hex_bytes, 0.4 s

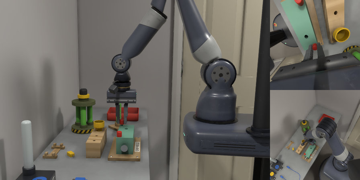R -48 307 1066, 0 100 0, -100 0 3, 16. Base. Camera 402, 0 17 99, 100 -1 0

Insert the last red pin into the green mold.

7F8804869800800800FF9800800800
